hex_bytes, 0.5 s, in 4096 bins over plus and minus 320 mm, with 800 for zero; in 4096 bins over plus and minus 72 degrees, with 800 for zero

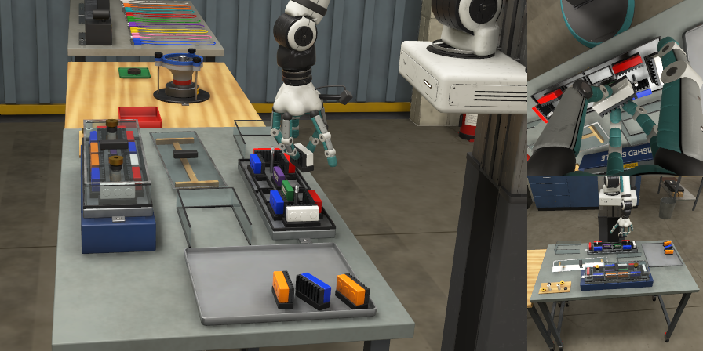R 105 582 1741, 11 99 7, -91 12 -39, 23, tips 0 -21 146, 89 -29 145, 11 16 146, -11 16 146, -91 -29 145. Base. Camera 1583, 2 35 94, 100 -5 0

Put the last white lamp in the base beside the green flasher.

7247A69AA8167FF921F1B8008008008008008008087F98017F9800800801801807800800800
